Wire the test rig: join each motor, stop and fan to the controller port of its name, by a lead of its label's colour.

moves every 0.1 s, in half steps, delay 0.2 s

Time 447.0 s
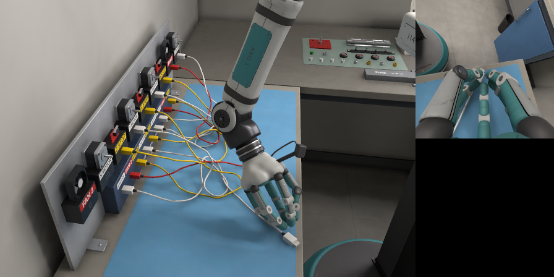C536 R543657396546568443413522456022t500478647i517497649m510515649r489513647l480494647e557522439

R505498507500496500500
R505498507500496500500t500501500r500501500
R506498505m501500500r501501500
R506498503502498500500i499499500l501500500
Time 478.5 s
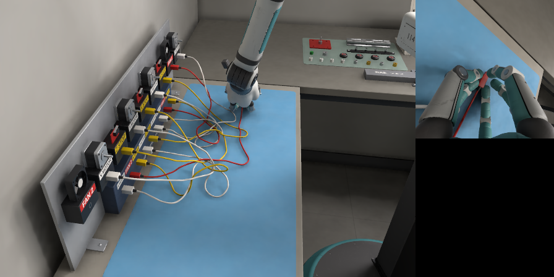C536 R527665534507572569592521468021t500482647i518494646m511515646r491517646l483492646e559526479

R502502496i476508484m485480484r514475482l526513481
Ri482507488m488483487l523514483
Rl523514482
R502494500
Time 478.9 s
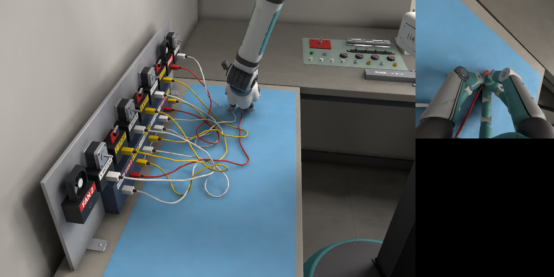C536 R527666534507572569592521468006t500490642i507497640m505507641r496513643l489491643e559527479

R502490500i482506486m488483485
R502482500
R502476498
R500470500
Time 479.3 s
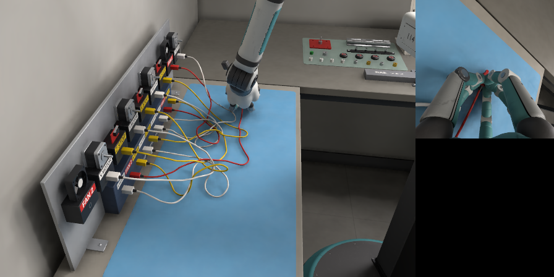C536 R527666534507572569592521468006t500490642i507497640m505507641r496513643l489491644e559526479

R502472500
R502480500
hold
hold
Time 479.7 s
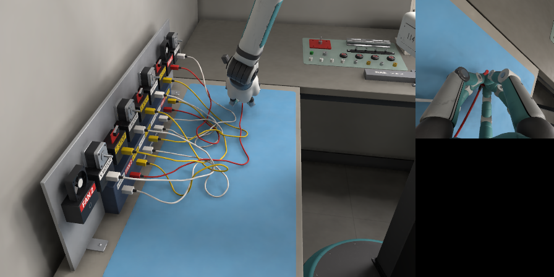C536 R527660534507572569592521468006t500490642i507497640m505507641r496513643l489491644e560521478

hold
R503472490
R505442478500496500500
R503426460500490500500
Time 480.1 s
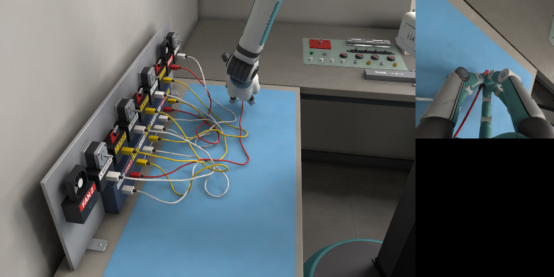C536 R527659534508572569592521468006t500490642i507497640m505507641r496513643l489491644e560520478

R501426442498484498500
R497428425498478498500
R492434413498474496500
R489442404498470496500
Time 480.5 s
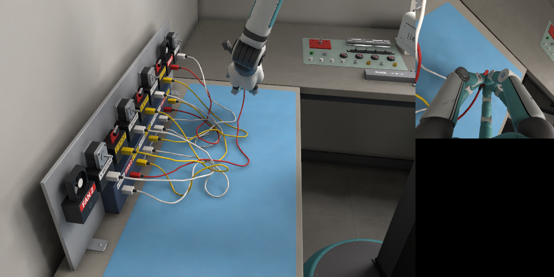C536 R527644524501572569595520477006t500490642i507497640m505507641r496513643l489491644e564507472

R486450398499466494500
R484460395499464494500
R482466393498464496500
R480470393498464496500
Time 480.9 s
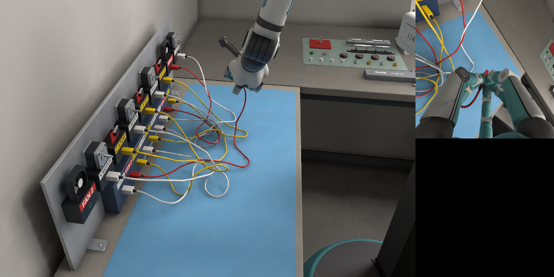C536 R523632502488573567599517500006t500490642i507497640m505507641r496513643l489491644e570493459

R478474393498462496500
R476478393498462496500
R474482392498462496500
R472486392498462498500
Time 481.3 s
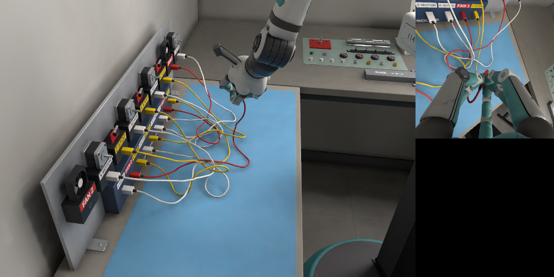C536 R518626478472574561595514527006t500490642i507497640m505507641r496513643l489491644e575487446

R470488394498464498500
R468490394498464500500
R466492393498464500500
R466494395500466500500
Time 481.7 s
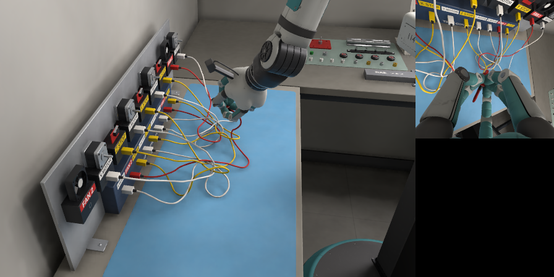C536 R511623454458575551584512552006t500490642i507497640m505507641r496513643l489491644e579484436

R464496397500468502500
R460500397498470504500
R455502398498472504500
R451504400498474504500
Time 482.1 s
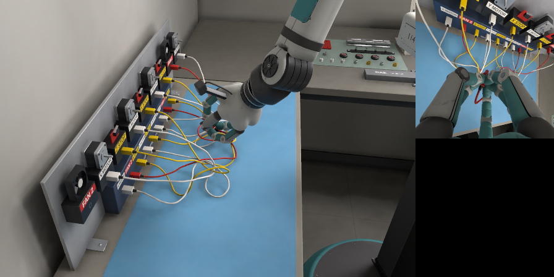C536 R501623427445574537567512574006t500490642i507497640m505507641r496513643l489491644e581487425

R449504401497474506500
R445508405497476508500
R445510415497480508500
R466506448498488504500
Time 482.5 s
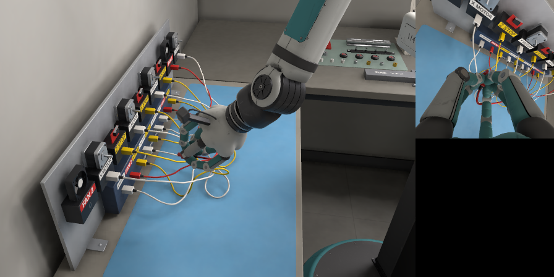C536 R490624408437573527553515583006t500490642i507497640m505507641r496513643l489491644e579492419

hold
R502496502500498502500
R504496504
hold
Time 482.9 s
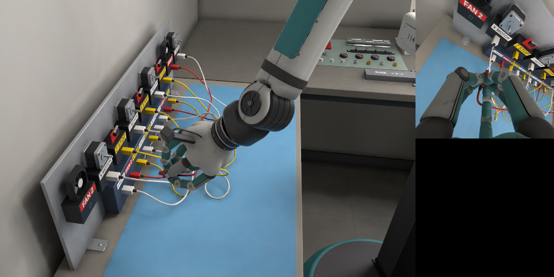C536 R484625398434572522547517587006t500490642i507497640m505507641r496513643l489491644e577498415

hold
hold
R502498504
R501498506
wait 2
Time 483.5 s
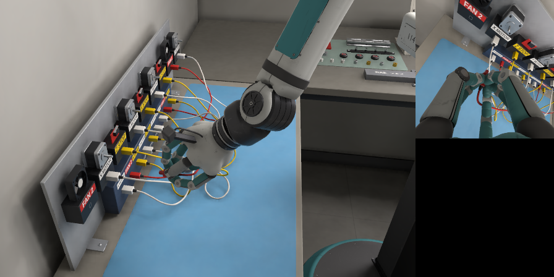C536 R484625398433571522546517587006t500490642i507497640m505507641r496513643l489491644e577498415

hold
R471506469498494504500
R441514437497490508500
R425520433497490510500
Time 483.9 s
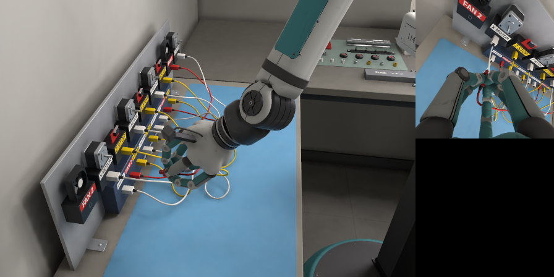C536 R483625398433571521546517587006t500490642i507497640m505507641r496513643l489491644e577497415

R424520445495492511500
R429520466495494511500
R436518481495498509500
R444514494495500507500
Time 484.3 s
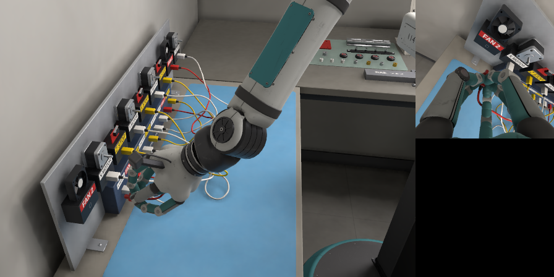C536 R467630384427567515539522590006t500490642i507497640m505507641r497513643l489491644e572510410

R456512501497500506500
R475506505
hold
hold
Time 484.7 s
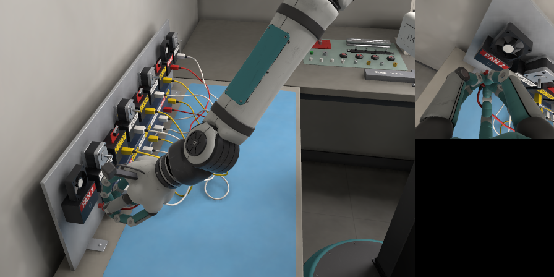C536 R455634383424564514537525589006t500490642i507497640m505507641r497513643l489491644e567523410

hold
R494496501494502499500
R486498502492504499500
R487498505494504499500r510477482
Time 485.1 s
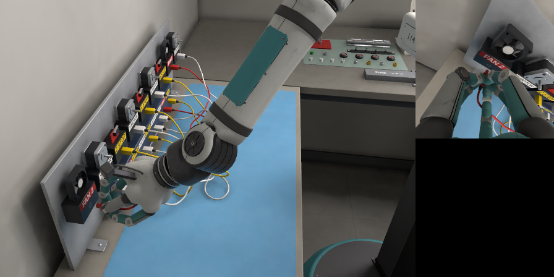C536 R455634383424564513537526589006t500490642i507497640m505507641r497513643l489491644e567522410

R494498503
R496496504
R496498504
R494498503
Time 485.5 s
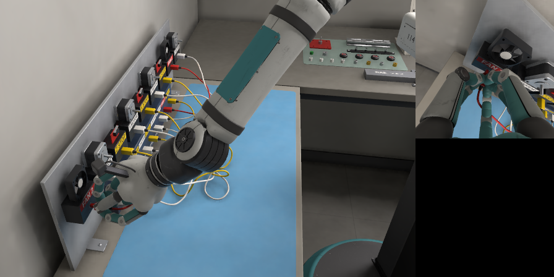C536 R452634383425564513539529587006t500490642i507497640m505507641r496513643l489491644e566524411

R492498503r511477482
hold
hold
hold
